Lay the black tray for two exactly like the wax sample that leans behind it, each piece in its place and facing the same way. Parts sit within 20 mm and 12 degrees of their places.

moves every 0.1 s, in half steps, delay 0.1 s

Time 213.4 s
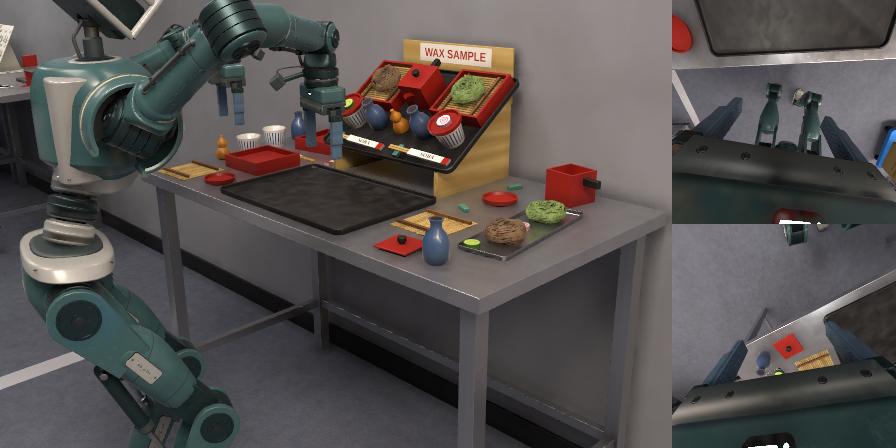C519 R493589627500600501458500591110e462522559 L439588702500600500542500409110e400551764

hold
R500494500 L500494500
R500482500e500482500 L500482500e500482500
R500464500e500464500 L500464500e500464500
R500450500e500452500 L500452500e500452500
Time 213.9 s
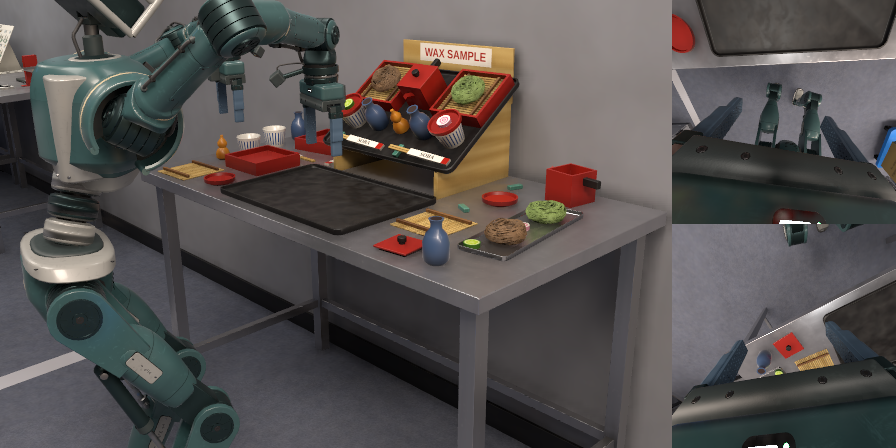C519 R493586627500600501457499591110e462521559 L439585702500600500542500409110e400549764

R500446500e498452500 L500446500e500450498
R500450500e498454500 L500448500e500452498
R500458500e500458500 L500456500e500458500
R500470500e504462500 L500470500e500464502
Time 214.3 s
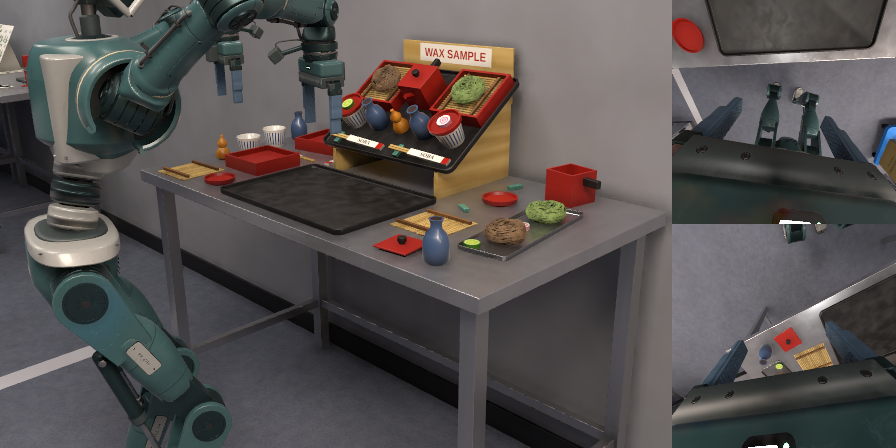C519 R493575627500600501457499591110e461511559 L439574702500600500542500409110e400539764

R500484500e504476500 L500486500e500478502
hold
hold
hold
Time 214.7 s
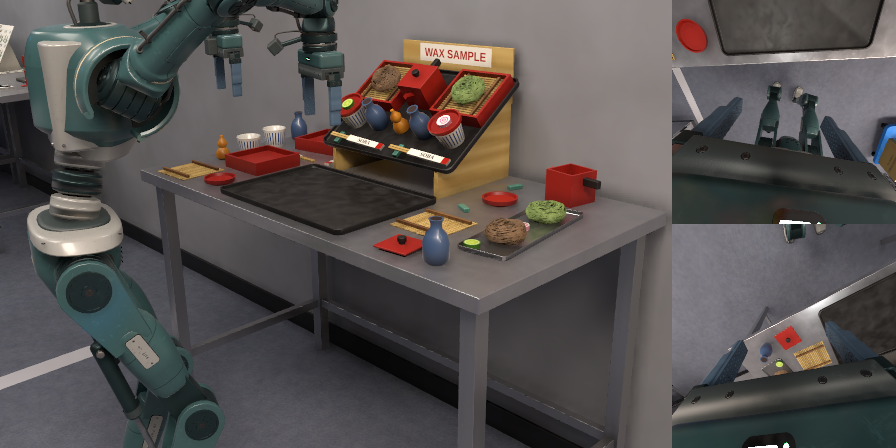C519 R493572627500600501458500591110e462505559 L439572702500600500542500409110e400534764

hold
hold
R504498498500502500500
R512496492500506498500
R522490480502514496500
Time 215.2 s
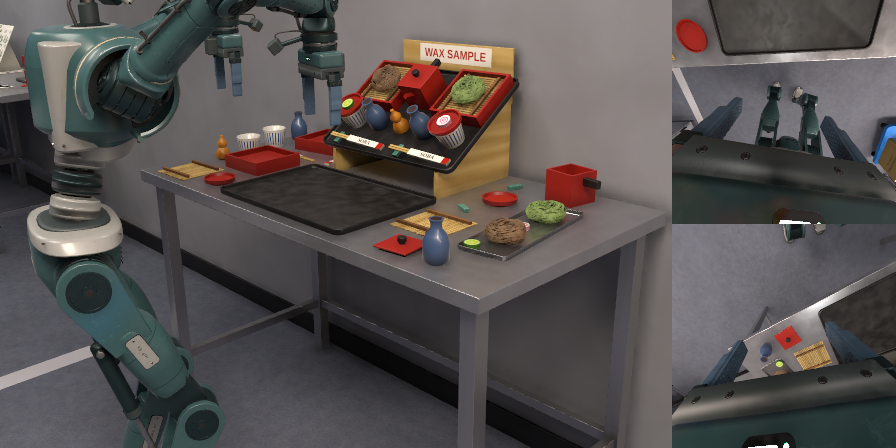C519 R493572627500600501458499591110e462505559 L439572702500600500542500409110e400534764

R533484467504522494500e484498480
R543480455504530492500e478498474
R551476443504536488500e475500468
R557472429506544488500e471506462
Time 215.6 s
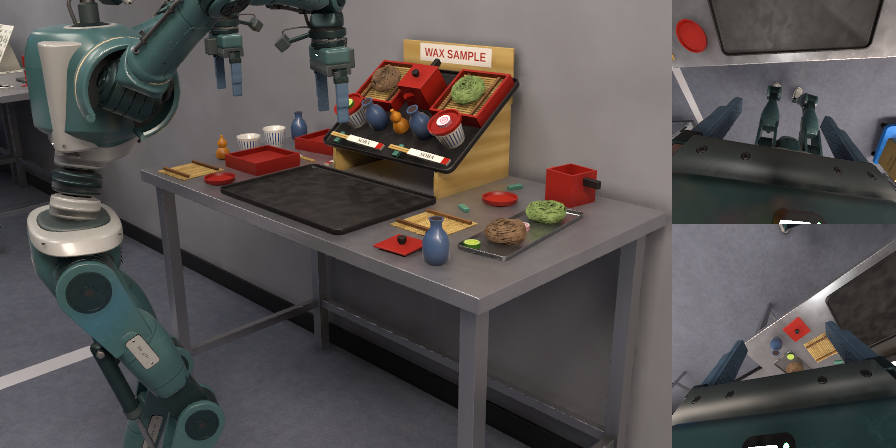C519 R501568619506600503475499597110e458506553 L439572702500600500542500409110e400534764

R563470415508550488500e467508459
R562470401510554488500e465514455
R560472387510560488500e463518451
R556478373512564490500e463526451
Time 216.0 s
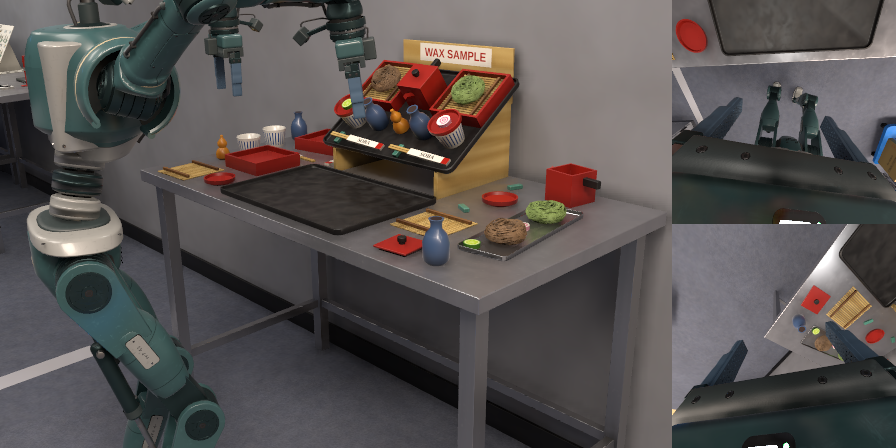C519 R512563603514599505506494600110e452507546 L439572702500600500542500409110e400534764

R550488363514568492500e463532451
R542498357516570494500e463540451
R534512353518572496500e467546453
R524528354518572500500
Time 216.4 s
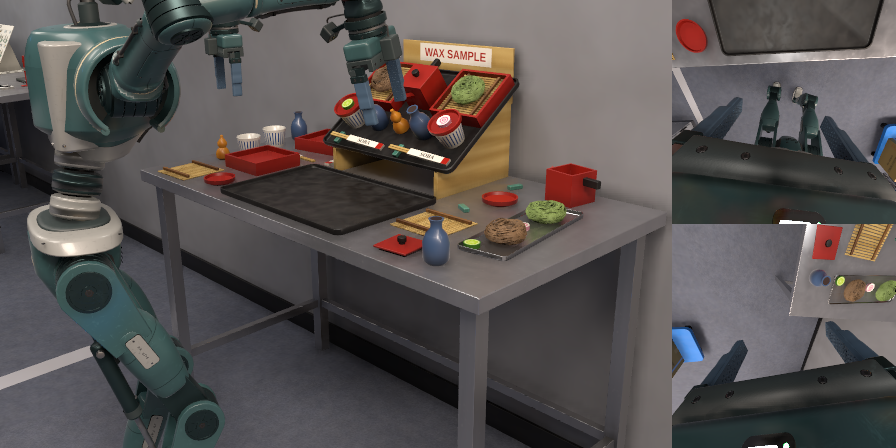C519 R523560575523597507551482584110e445514535 L439572702500600500542500409110e400534764

R516544362520572504500
R510558372520570506500e485564468
R506572386518566508500e496568474
R502584400516562512500e502572480
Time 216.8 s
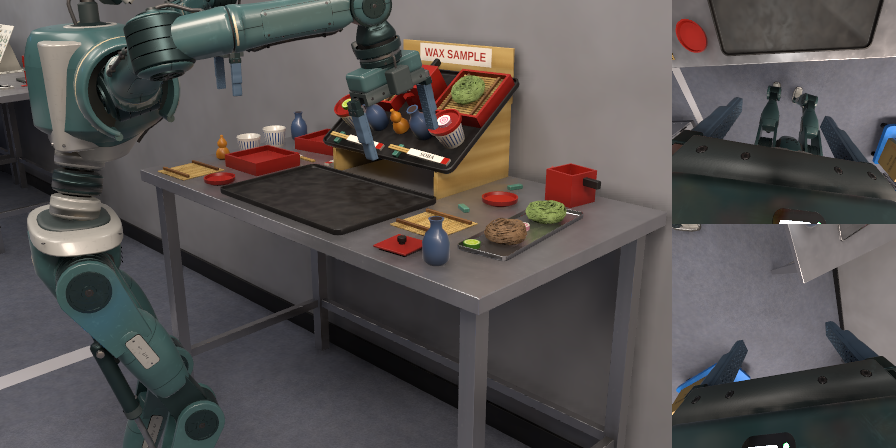C519 R527568547525596510585473545110e440526527 L439572702500600500542500409110e400534764

R499590418514558516500e508566488
R499594436512556516500e516564494
R501592454510552516500e522560500
R505586468508546518500e528554508
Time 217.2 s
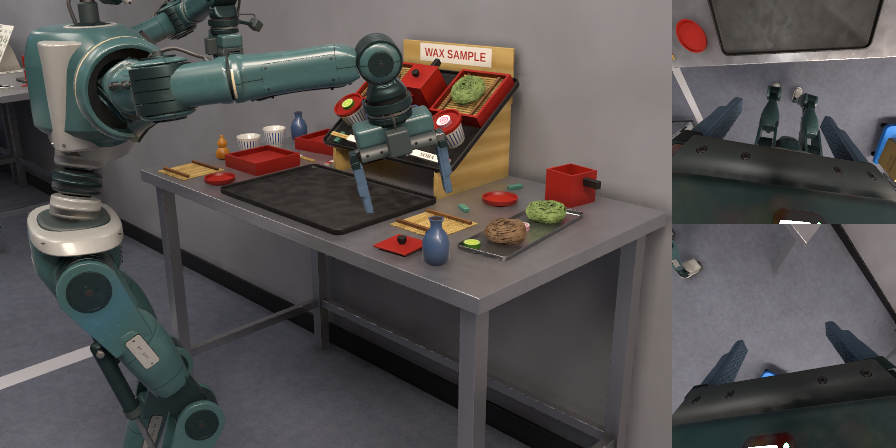C519 R527589528519597512598481497110e442544524 L439572702500600500542500409110e400534764

R508580480504540518500e532546513
R510570488500536516500e532540517
R512560496498532514500e532534517
R514548500496530512500e534524521 Le498498500
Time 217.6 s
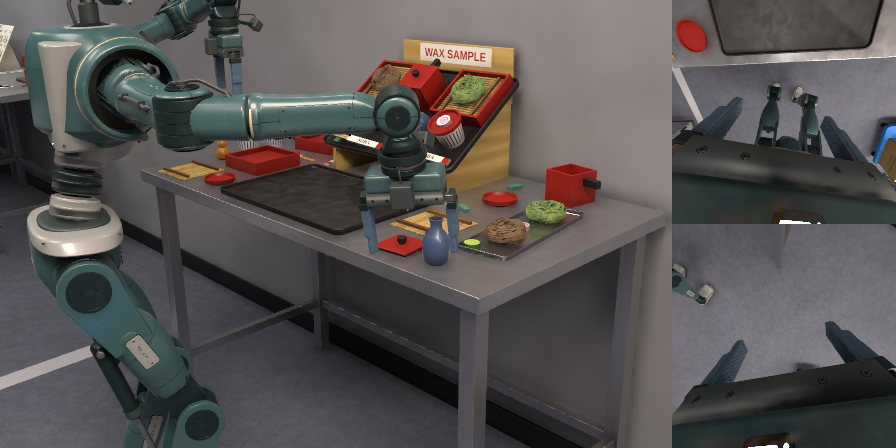C519 R528603524511599511596493472110e448551527 L439572702500600500542500409110e400534764

R516538502494526512500e534516521
R516526502492522510500e532510521
R516520502492518508500e528506522
R514512502492516504500
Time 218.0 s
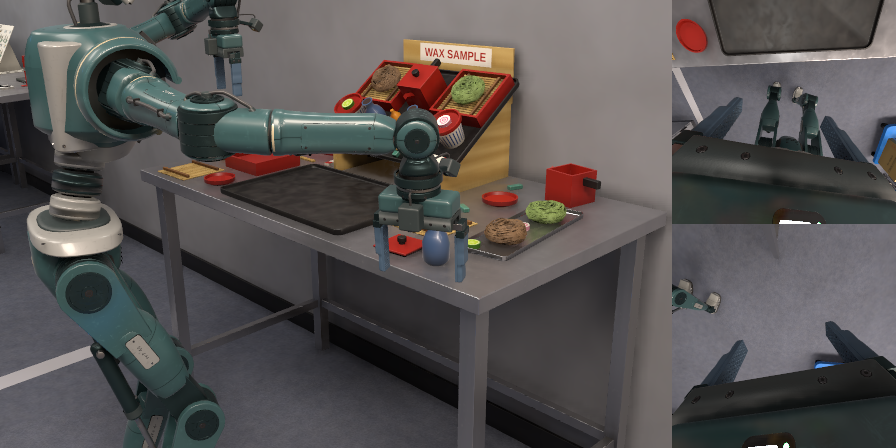C519 R532612524503600506588500452110e456555533 L439572702500600500542500409110e400534764

R514508502492514504500
R510504502494512504500
R510502502496508502500
R506500500496504500500
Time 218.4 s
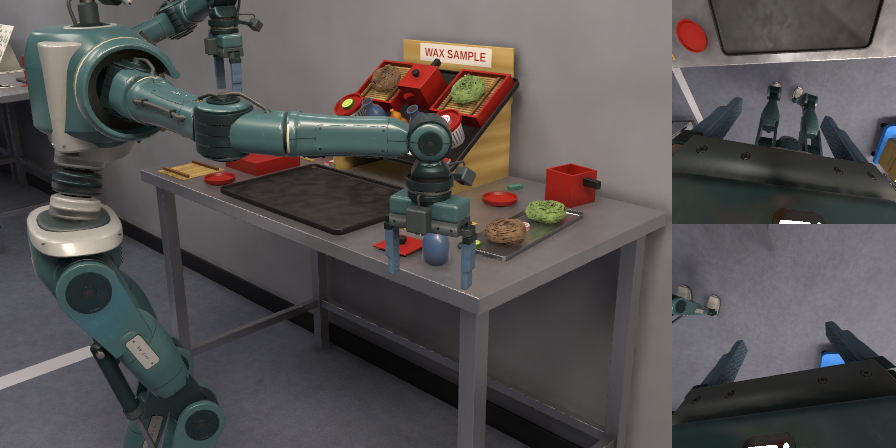C519 R534614525501600502583500445110e460556535 L439572702500600500542500409110e400534764

R502500500498502500500
hold
hold
hold
B500499503
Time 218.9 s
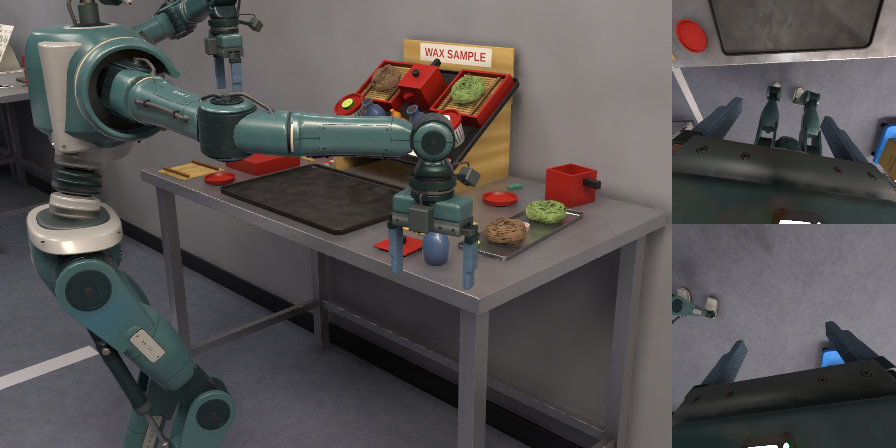C519 R535614525500600500582500443110e460556536 L439572702500600500542500409110e400534764

B501496508
B502492514
B503488520
B503484526
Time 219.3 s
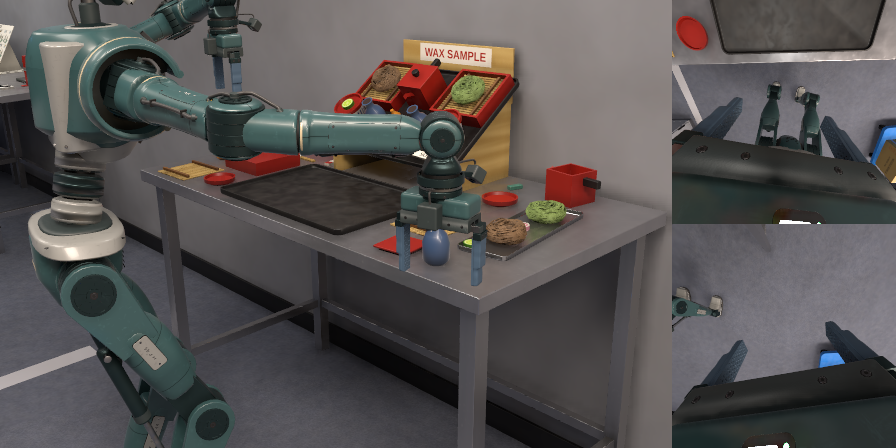C519 R539614527500600500584500445110e464556536 L438572702500600500545500411110e398534763

B504481532
B505478538
B506476543
B507473547
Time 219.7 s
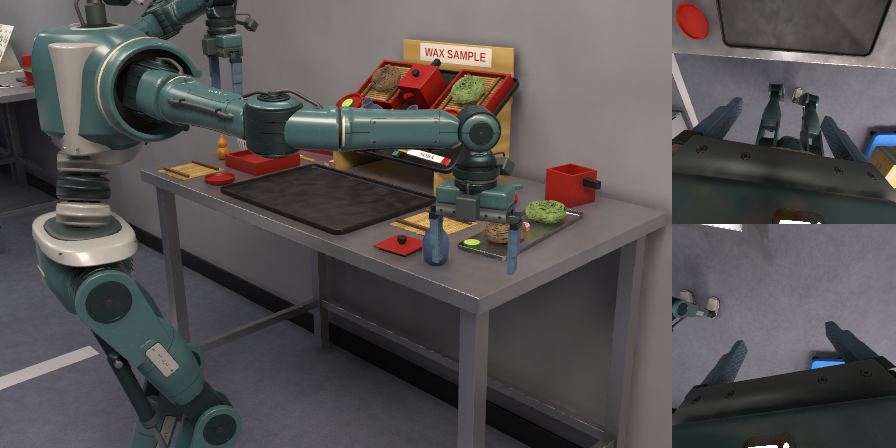C519 R555614538500600500589500454110e477556539 L437572702500600500553500415110e392534759

B507471552
B508468556
B509466560
B509464563
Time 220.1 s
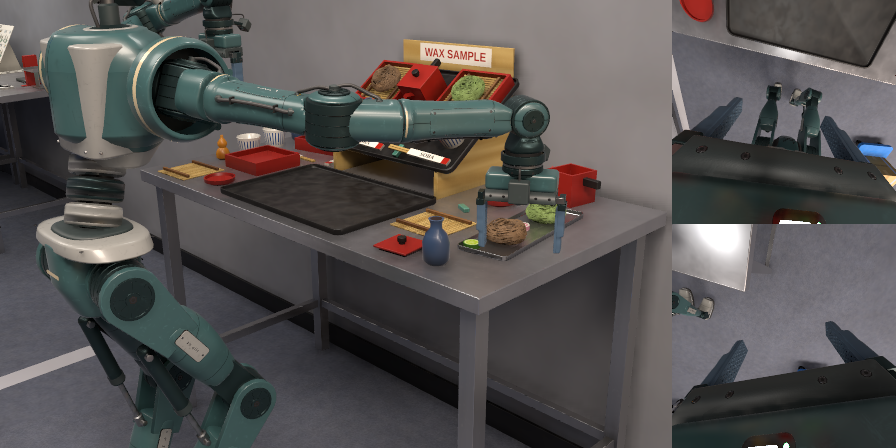C519 R577614557500600500595500468110e500556546 L436572701500600500566500425110e382534751

B510463566
B510461568
B511460569
B510460570
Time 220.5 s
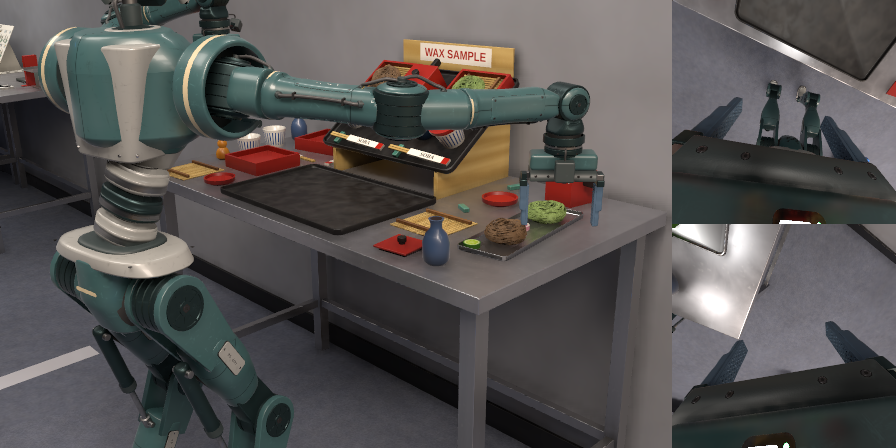C519 R603614589500600500599500489110e533556563 L434572699500600500581500441110e370534734

B511460571
B511460571
B511461570
B510461568
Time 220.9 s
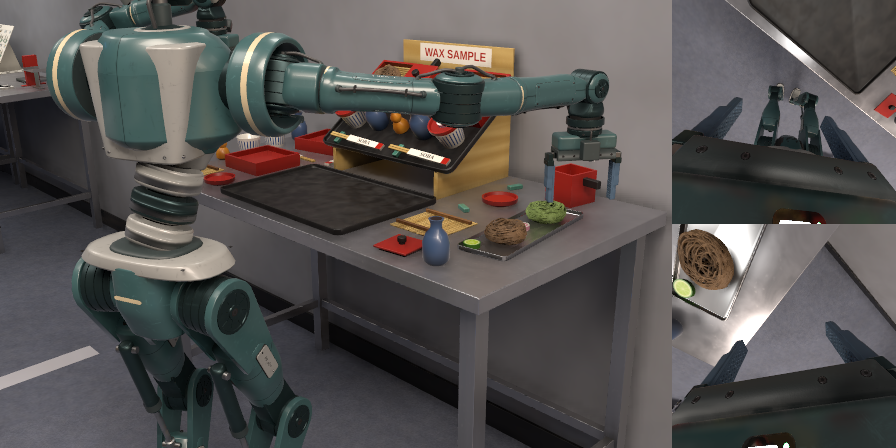C519 R621614625500600500600500510110e557556585 L432572697500600500591500458110e362534719

B510462567
B510463565
B509465562
B508467559
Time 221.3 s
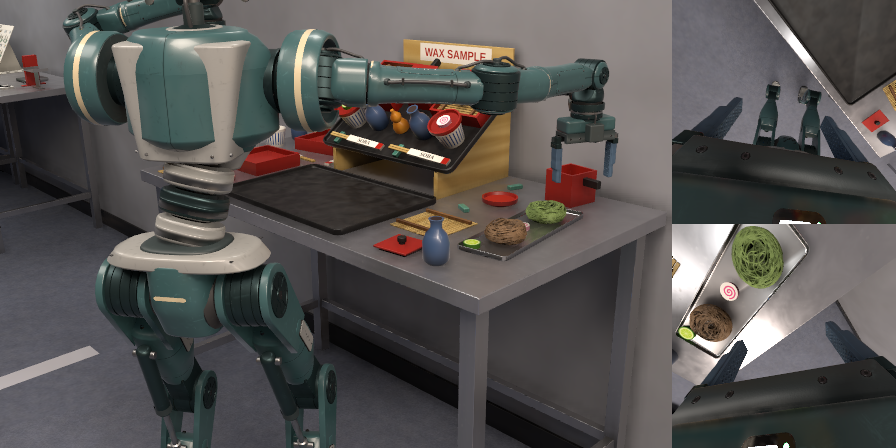C519 R630614660500600500596500528110e575556608 L431572695500600500597500476110e359534703

B508469555
B507471551
B506473546
B506476541
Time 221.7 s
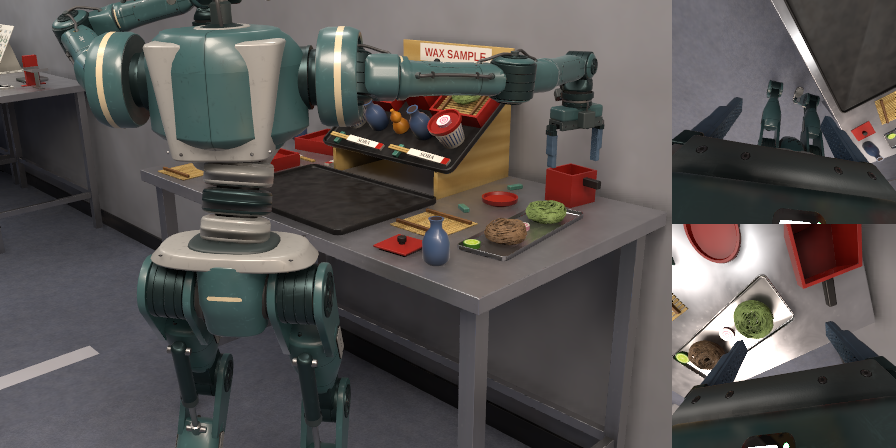C519 R633614688500600500590500543110e586556629 L431572694500600500600500491110e358534690

B505480536
B504483531
B503486525
B502489518
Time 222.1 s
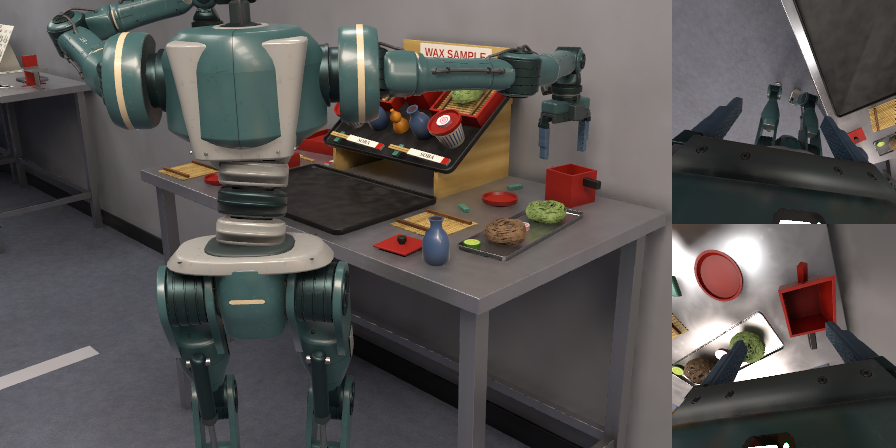C519 R632614704500600500587500550110e590556640 L431572693500600500600500500110e358534684

B501493512
hold
hold
hold
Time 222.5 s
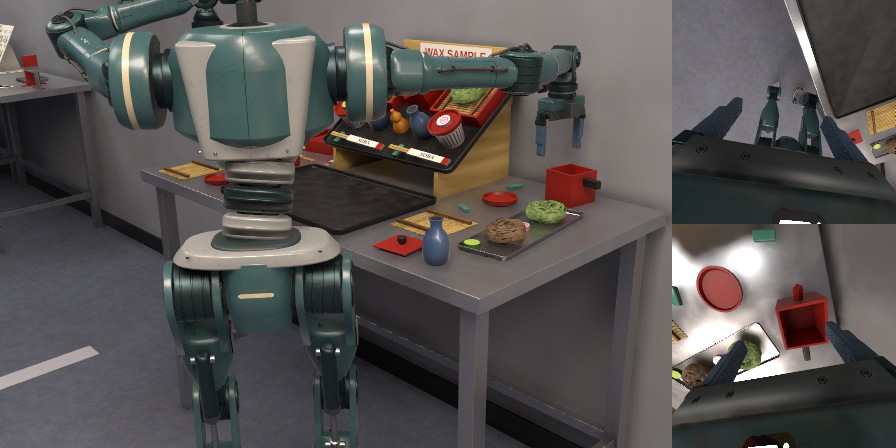C519 R632614710500600500585500553110e592556646 L431572692500600500600500503110e358534681

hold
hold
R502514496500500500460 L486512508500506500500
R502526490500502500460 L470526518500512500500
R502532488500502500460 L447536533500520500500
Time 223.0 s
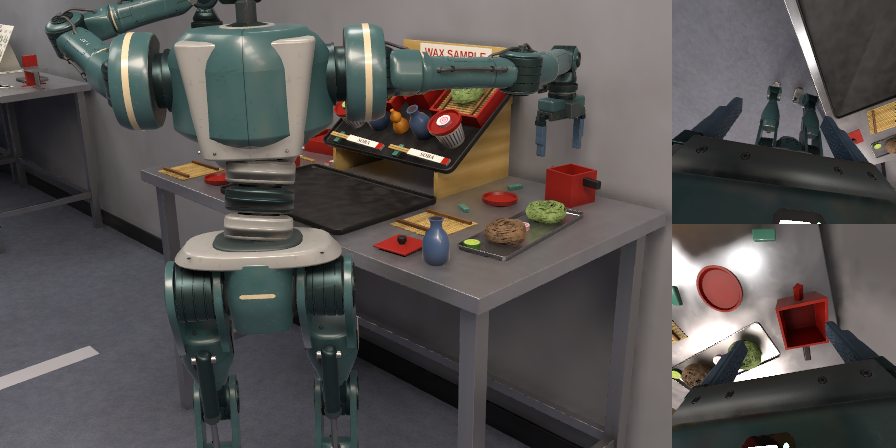C519 R632615709500600500585500553108e592557646 L430572693500600500600500501110e358535680

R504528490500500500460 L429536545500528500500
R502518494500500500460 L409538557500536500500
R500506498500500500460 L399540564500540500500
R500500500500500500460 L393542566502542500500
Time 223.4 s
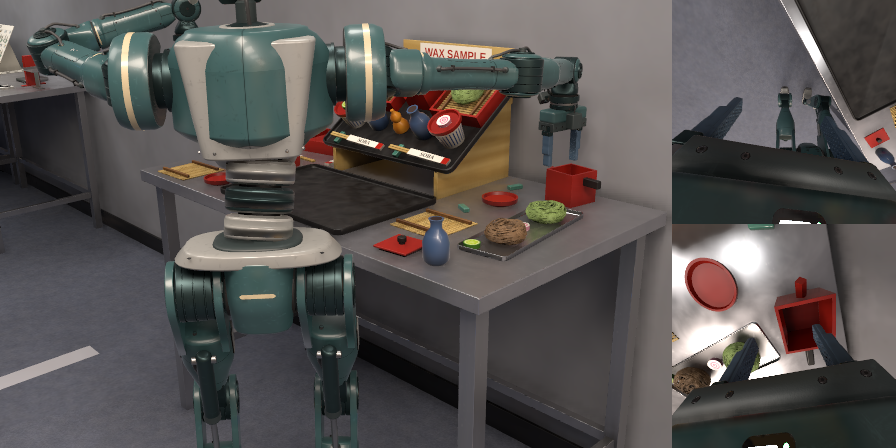C519 R632621708500600500586500552068e592558644 L413581703500600500598500479110e345545671

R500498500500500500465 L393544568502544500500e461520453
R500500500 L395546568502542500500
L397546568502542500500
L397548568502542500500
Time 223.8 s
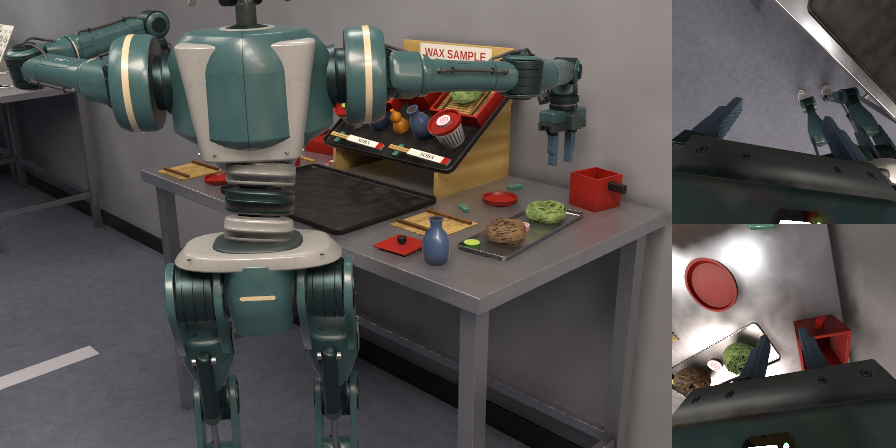C519 R632621707500600500585500552032e592558644 L390591717501600500587499450110e339549663

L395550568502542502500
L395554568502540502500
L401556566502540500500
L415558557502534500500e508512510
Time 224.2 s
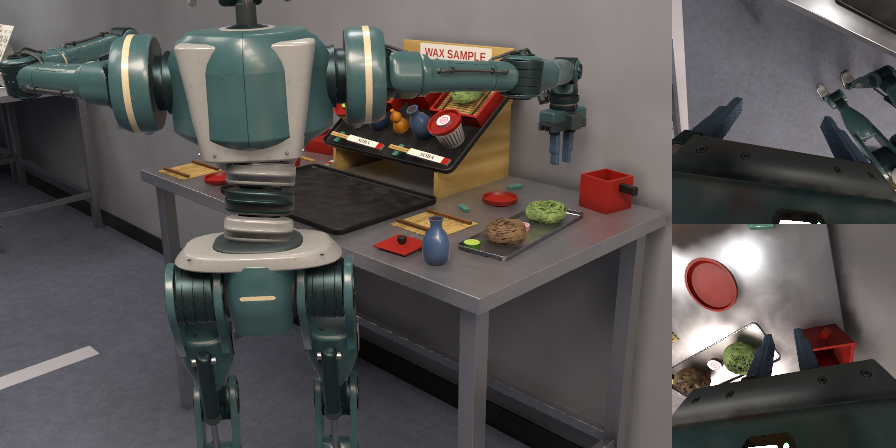C519 R633621707500600500586500552028e592558644 L368602730500600499568499427110e339554662

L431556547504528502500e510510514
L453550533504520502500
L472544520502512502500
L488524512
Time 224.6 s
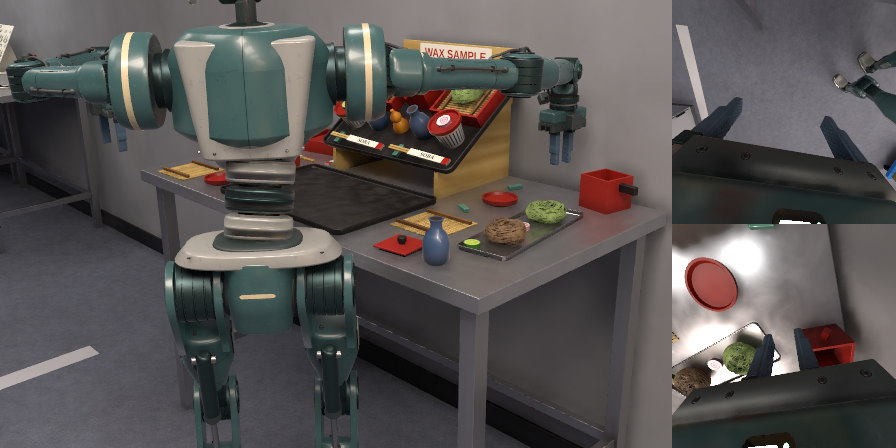C519 R632621707500600500586500552028e592558644 L356612737500600499554499416110e340555664

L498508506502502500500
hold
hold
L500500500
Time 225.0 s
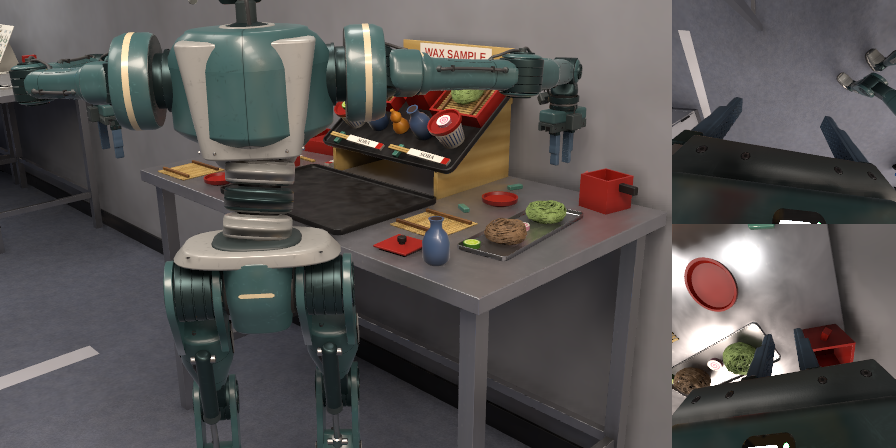C519 R632621707500600500585500552028e592558644 L354615739500600500552500415110e341557665

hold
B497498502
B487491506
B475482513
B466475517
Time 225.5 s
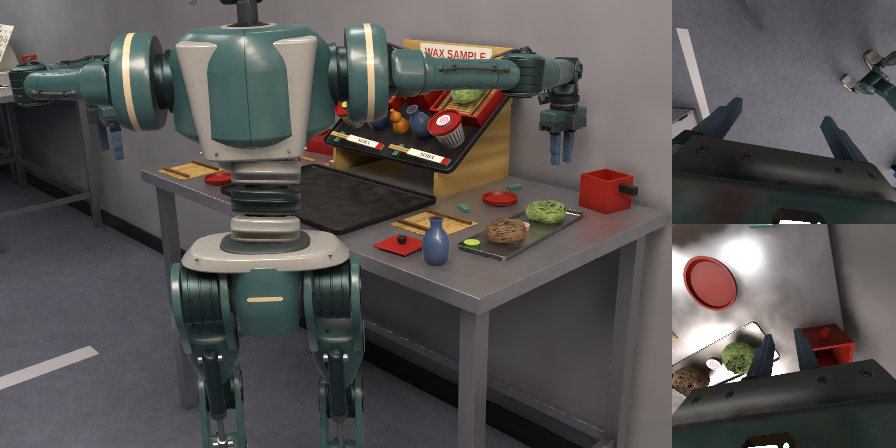C519 R633621707500600500585500553028e593558643 L355616735500600500553500415110e341557662

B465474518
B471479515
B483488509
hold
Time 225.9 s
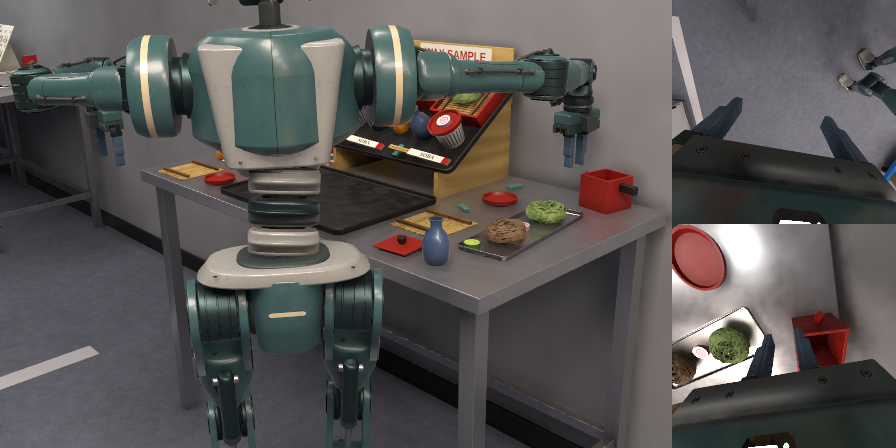C519 R640621701500600501582500557028e603558636 L360615716500600501557501418110e350557641

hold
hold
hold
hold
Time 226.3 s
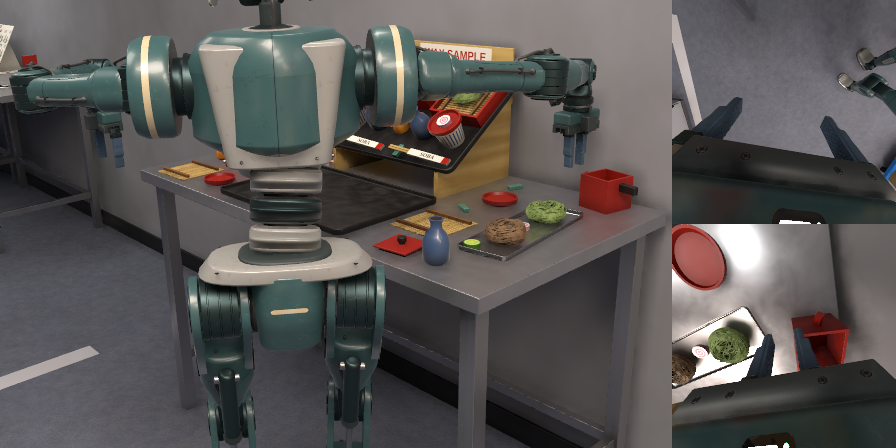C519 R639621702500600500582500557028e603558636 L359615716500600500557500418110e350557642

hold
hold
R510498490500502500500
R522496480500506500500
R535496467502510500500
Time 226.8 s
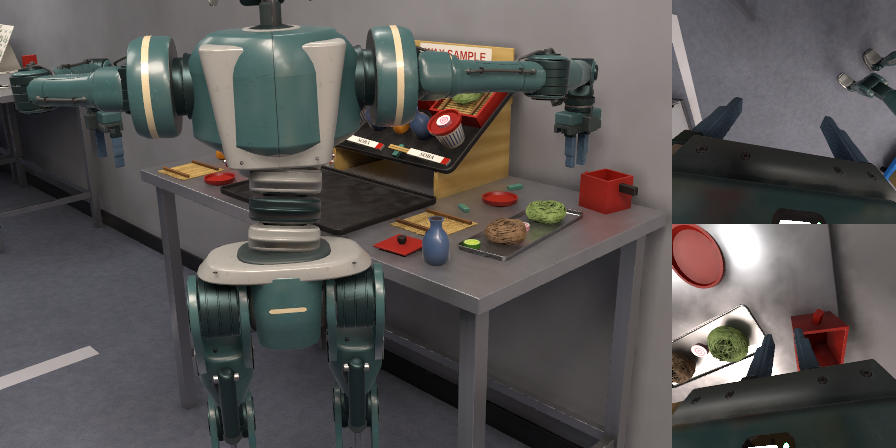C519 R641620699500600500583500555028e603557635 L359615716500600500557500418110e350557642

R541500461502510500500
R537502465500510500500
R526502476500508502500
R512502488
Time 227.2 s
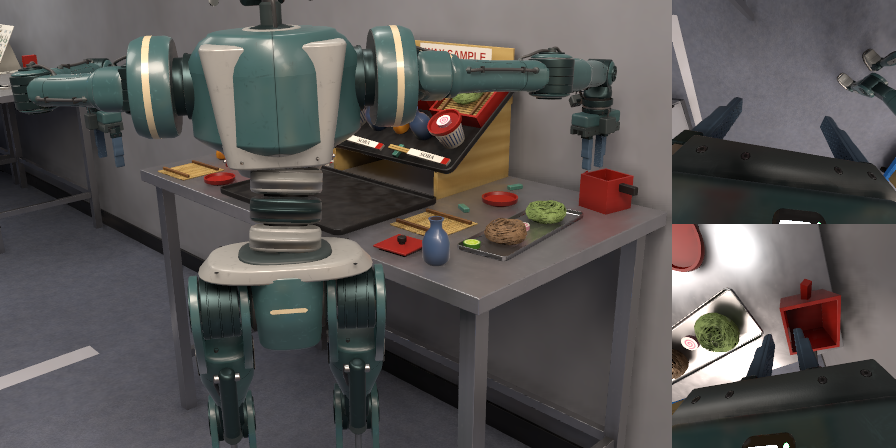C519 R648620693499600501587500549028e604557632 L360615716500600500557500418110e350557642

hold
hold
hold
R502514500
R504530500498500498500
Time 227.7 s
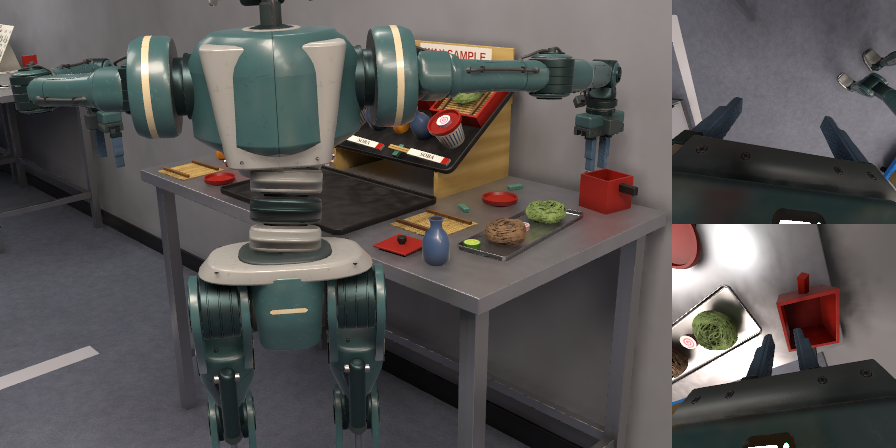C519 R649621692499600501587500549028e604557633 L359615716500600500557500418110e350557642

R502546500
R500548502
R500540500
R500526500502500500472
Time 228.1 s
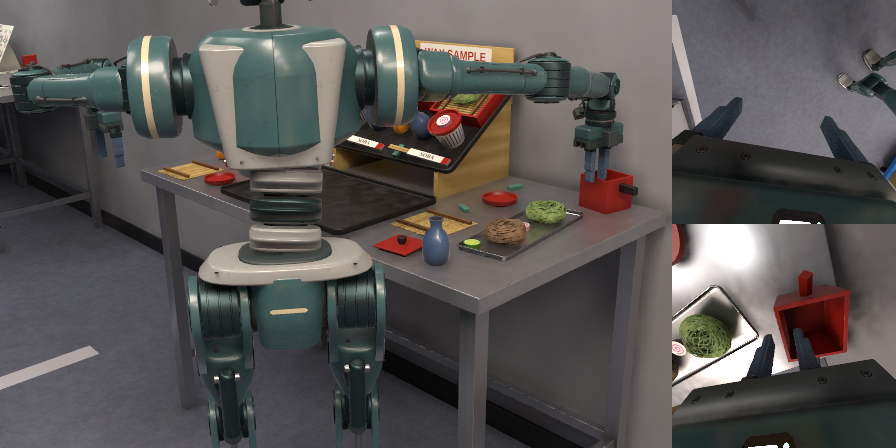C519 R649629692500600500587500549028e603559635 L359615716500600500557500418110e350557642

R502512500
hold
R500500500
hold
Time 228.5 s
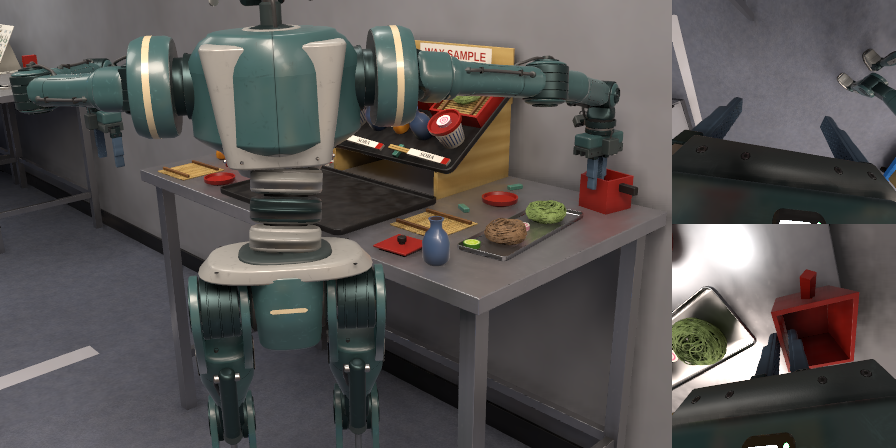C519 R650632692500600501587500549009e603561635 L359615716500600500557500418110e350557642

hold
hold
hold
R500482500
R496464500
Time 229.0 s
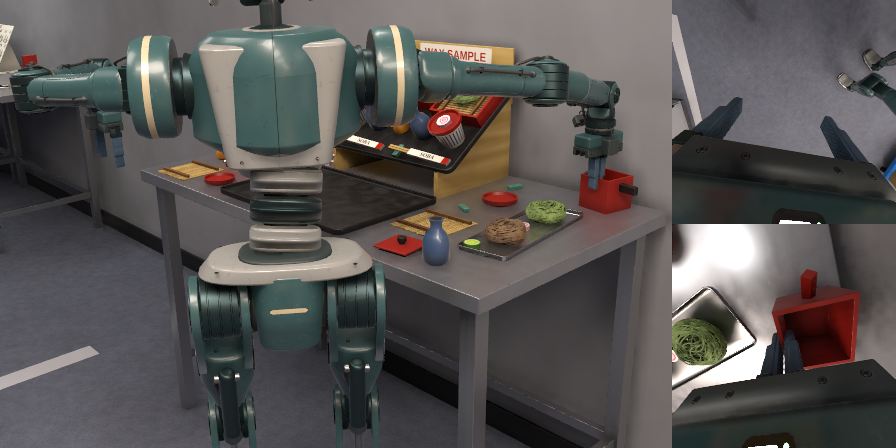C519 R649632692500600501587500549005e603561635 L359615716500600500557500418110e350557642

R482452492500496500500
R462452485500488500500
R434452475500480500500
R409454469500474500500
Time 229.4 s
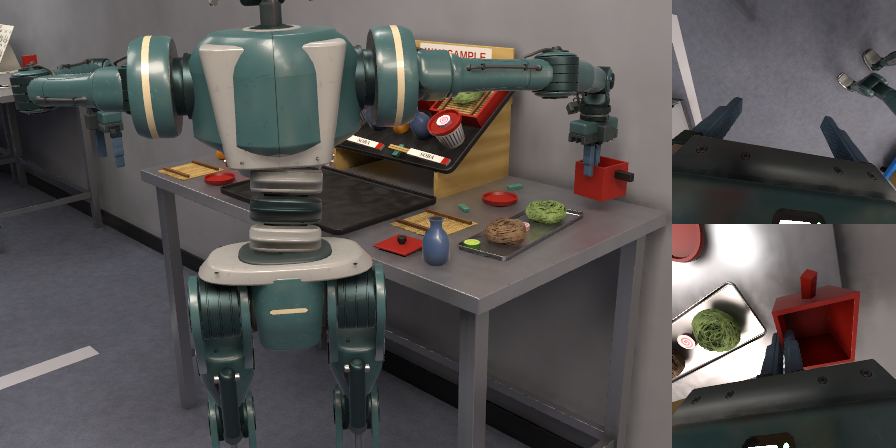C519 R642621690500600501583499556005e606553624 L360615716500600500557500418110e350557642

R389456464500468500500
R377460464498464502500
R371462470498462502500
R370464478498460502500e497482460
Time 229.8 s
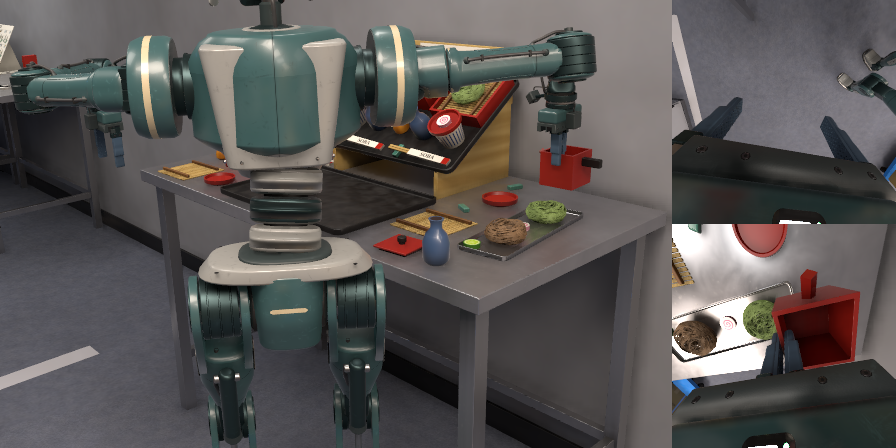C519 R621614683501600501569499572005e607545612 L359615716500600500557500418110e350557642

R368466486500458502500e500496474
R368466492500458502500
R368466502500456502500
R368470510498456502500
